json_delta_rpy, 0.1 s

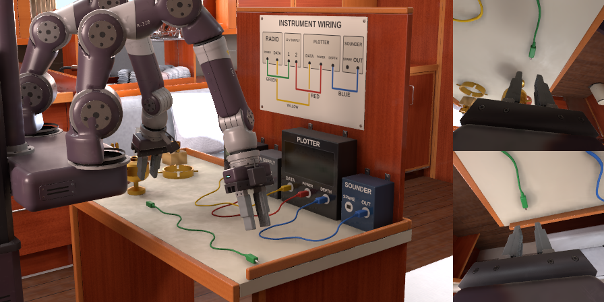R 323 -392 934, -1 -34 -94, 100 -3 0, 28. L 336 117 934, 2 34 -94, -100 3 0, 28. Base. Camera -490 -1437 1398, 56 80 -23, 82 -58 -1

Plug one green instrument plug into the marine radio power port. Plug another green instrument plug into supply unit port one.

{"right": {"position": {"x": -0.4, "y": 2.8, "z": -5.9}}, "left": {"position": {"x": 0.2, "y": -3.2, "z": -5.9}}}
